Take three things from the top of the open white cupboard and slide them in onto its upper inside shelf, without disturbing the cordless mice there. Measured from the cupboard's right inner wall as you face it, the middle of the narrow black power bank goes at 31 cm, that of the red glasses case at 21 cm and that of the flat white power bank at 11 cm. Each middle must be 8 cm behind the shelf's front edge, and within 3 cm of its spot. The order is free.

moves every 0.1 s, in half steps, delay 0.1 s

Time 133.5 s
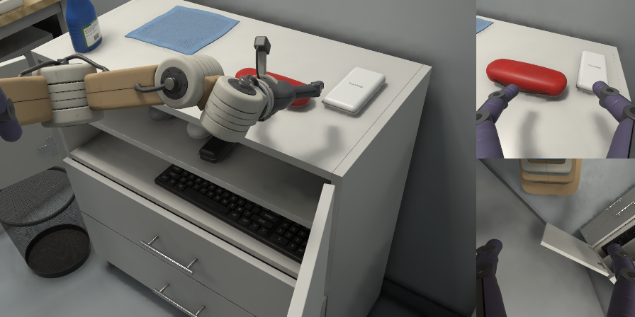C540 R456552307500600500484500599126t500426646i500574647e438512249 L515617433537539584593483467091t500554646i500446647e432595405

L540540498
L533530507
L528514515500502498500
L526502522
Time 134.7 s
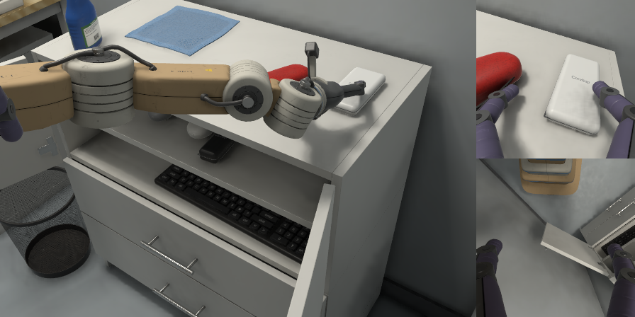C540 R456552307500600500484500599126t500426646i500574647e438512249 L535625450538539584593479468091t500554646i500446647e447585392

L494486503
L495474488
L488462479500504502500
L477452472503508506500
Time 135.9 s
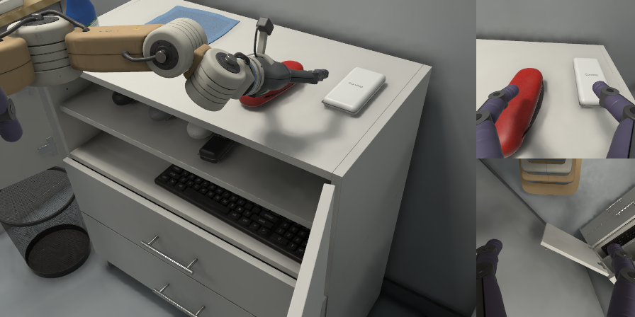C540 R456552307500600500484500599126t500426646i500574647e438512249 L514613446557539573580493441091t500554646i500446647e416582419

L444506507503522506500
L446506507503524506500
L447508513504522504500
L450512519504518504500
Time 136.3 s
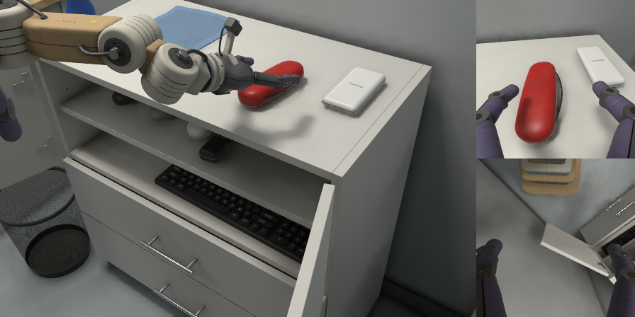C540 R456552307500600500484500599126t500426646i500574647e438512249 L504615448567539563570498428091t500554646i500446647e398578425

L466510517502512502500
L479506512
L491502507500502500500
hold
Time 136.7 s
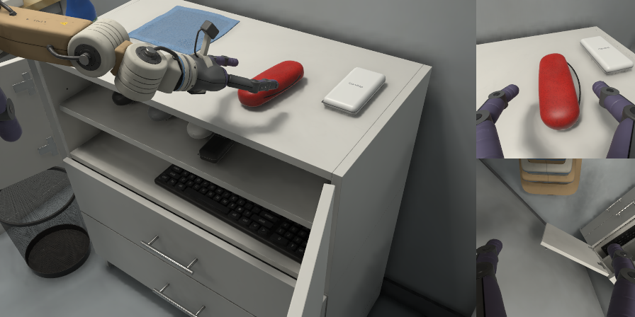C540 R456552307500600500484500599126t500426646i500574647e439512249 L497618451571539559564500423091t500554646i500446647e391576426

hold
hold
L502500498500496500500t500495500i500504500
L506506495500490500500
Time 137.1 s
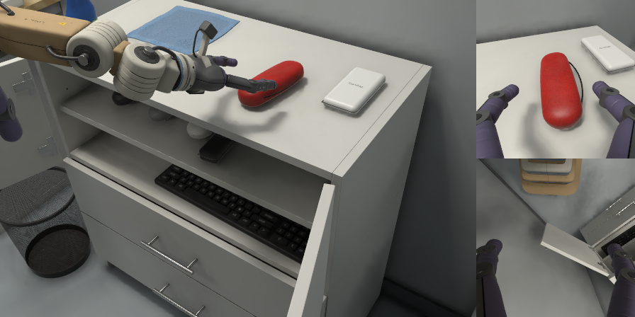C540 R456552307500600500484500599126t500426646i500574647e439512249 L497618452570539560565500424090t500553646i500447647e392576426

L510516495500486500500
L512524497500486500500t500499500i500503500
L512528499500490500500t500489499i500517499
L508528501500494500500t500499500i500505500
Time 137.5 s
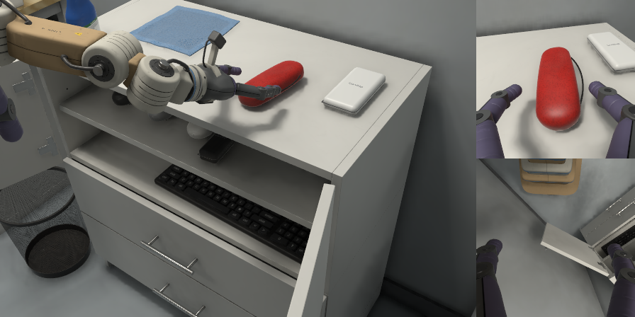C540 R456552307500600500484500599126t500426646i500574647e438512249 L500624452564540565571500430077t500547646i500454647e398580425

L504524502502496500500t500488499i500519498
L500518502t500506500i500492500
L500508498t500506500
hold
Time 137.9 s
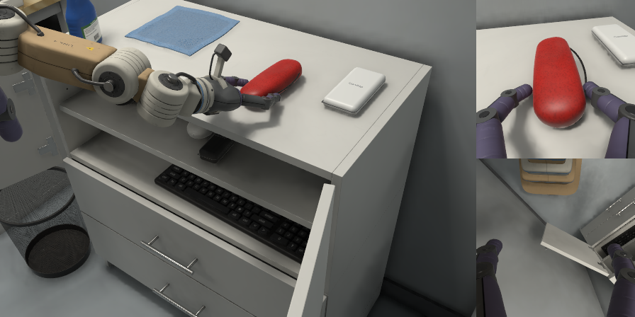C540 R456552307500600500484500599126t500426646i500574647e438512249 L501629452563539567573500431073t500547646i500457647e400582424

hold
Lt500493500i500506500
Lt500487500i500512500
Lt500488500
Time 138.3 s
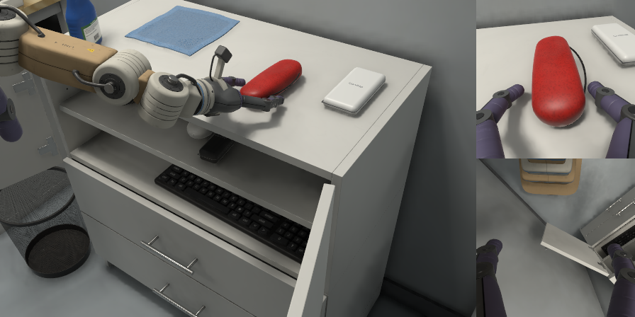C540 R456552307500600500484500599126t500426646i500574647e438512249 L501629452563539567573500431069t500543646i500457647e400582424

Lt500489500i500512500
Lt500498499i500504499
Lt500487497i500521495
Lt500475493i500538487
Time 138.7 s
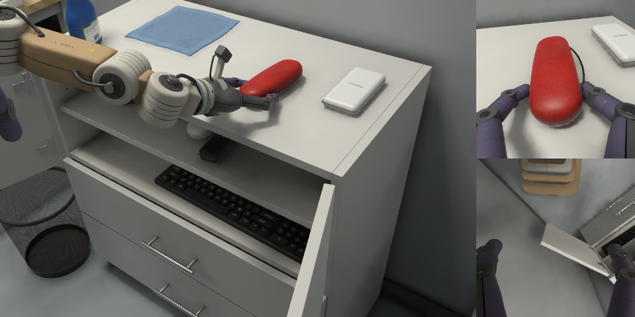C540 R456552307500600500484500599126t500426646i500574647e438512249 L501629452563539567573500431056t500537646i500464646e400582424

Lt500468490i500545482
L498492498i500543483
L498482496t500466488i500545481
L495470494
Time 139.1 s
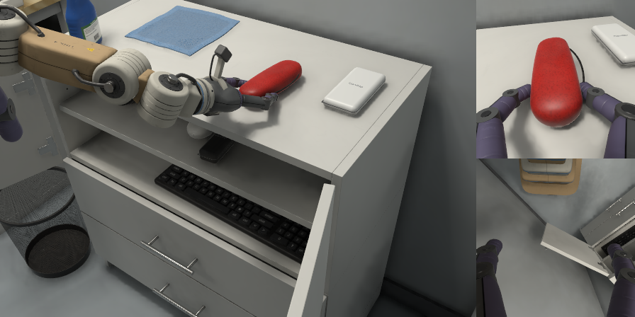C540 R456552307500600500484500599126t500426646i500574647e438512249 L501627452563539567573500431052t500534645i500466646e400582424

L495462494
L495458494
L495464494
L495472494
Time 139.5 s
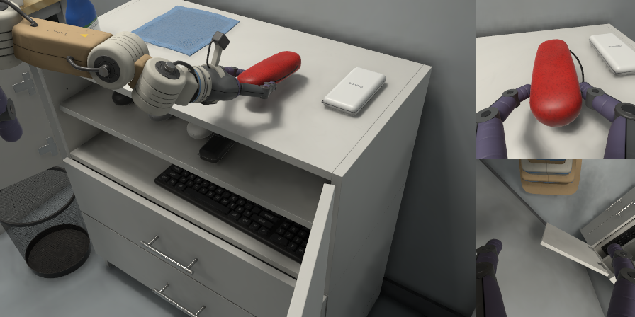C540 R456552307500600500484500599126t500426646i500574647e438512249 L500620451563539567573500431051t500534645i500466646e399579425

hold
L498492498
hold
hold
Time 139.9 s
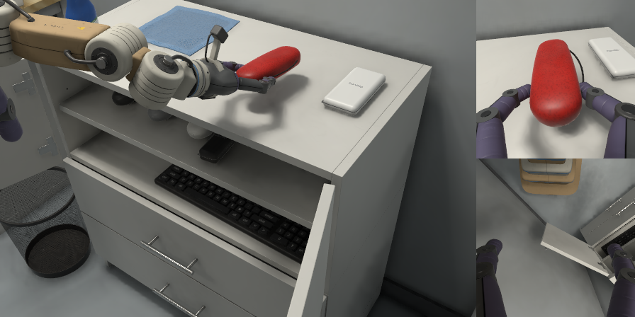C540 R456552307500600500484500599126t500426646i500574647e438512249 L500619451563539567573500431051t500534645i500466646e399579425

L492488481
L484484461502504500500
L482484437502508498500
L482488419504510498500
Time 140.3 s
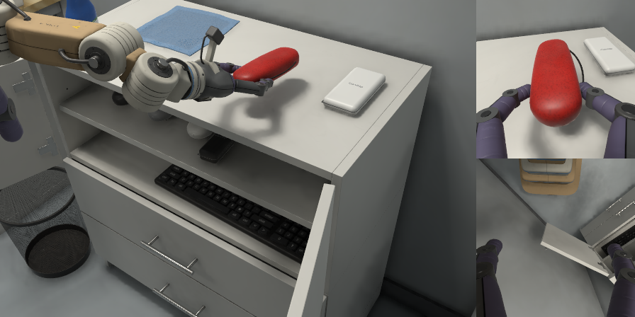C540 R456552307500600500484500599126t500426646i500574647e438512249 L498617444565538565571500429051t500534645i500466646e398578425

L485492405506512497500
L486496397506514495500
L487500393506516495500
L487504393504516498500e531496493
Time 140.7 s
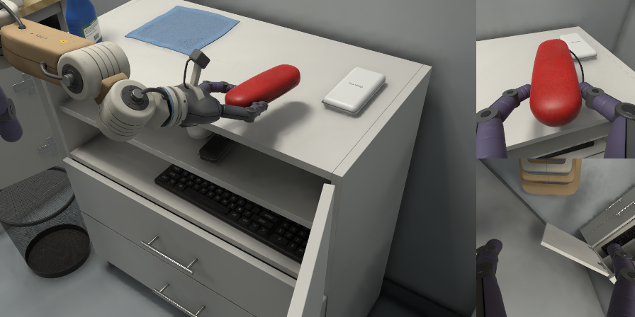C540 R456552307500600500484500599126t500426646i500574647e439512249 L495617423573534560563501423051t500534645i500466646e400580424

L487508393504516498500e545492492
L485508393504516496500
L484516395504514498500
L484520401504512498500
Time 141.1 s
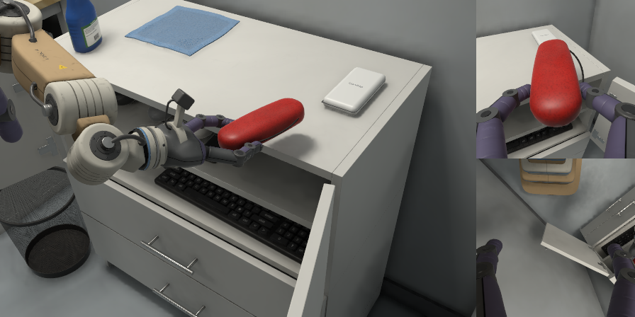C540 R456552307500600500484500599126t500426646i500574647e438512249 L493620401579531552554502416051t500534645i500466646e410582422

L479530414502510502500
L477534428500508504500
L473540454497502506500
L472546477495498509500
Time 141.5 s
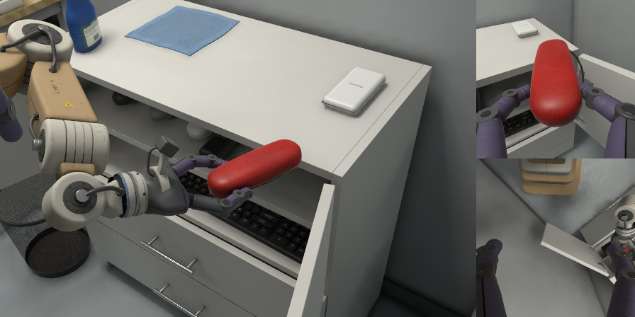C540 R456552307500600500484500599126t500426646i500574647e438512249 L488628386581533548550503413051t500534645i500466646e418589416

L466554503493492511500
L462560526491486513500
L463564548491480513500e477504510
L464564562491476511500
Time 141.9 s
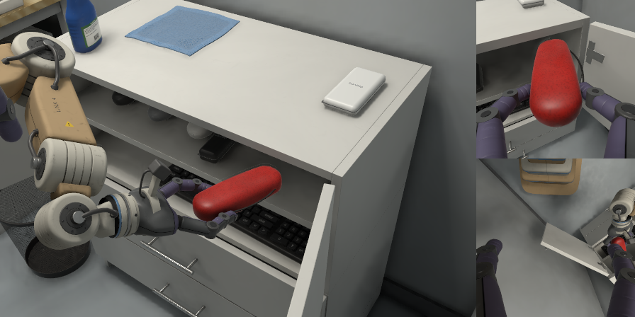C540 R456552307500600500484500599126t500426646i500574647e438512249 L481642391573543553558503418051t500534645i500466646e415592417

L470560567494472505500
L477558569498468498500
L492544561503470494500
L503534554507472491500
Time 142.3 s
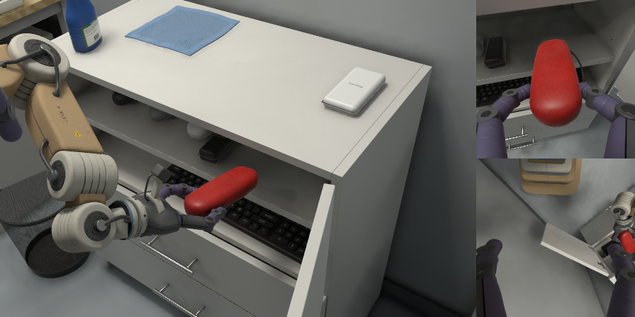C540 R456552307500600500484500599126t500426646i500574647e438512249 L476654406560544567574501432051t500534645i500466646e414594417

L518530557509478489500
L530530561509484491500
L538528563505490493500
L540526560502496498500
